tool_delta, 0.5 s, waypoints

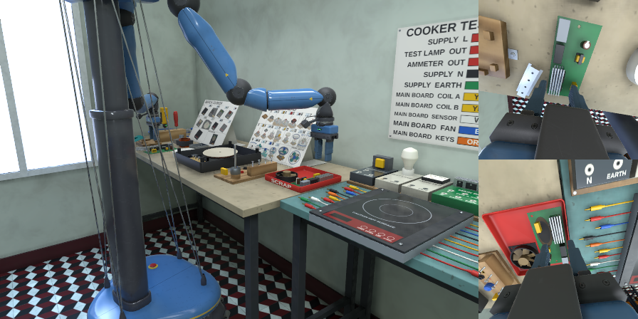R 316 301 1239, 0 100 -1, 57 -1 -82, 38. L -504 333 1919, -1 100 -1, 58 0 -81, 47. Base. Camera 412, 0 24 97, 100 2 0

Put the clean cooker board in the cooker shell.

R500500500 L499497556500501499500 B500500500
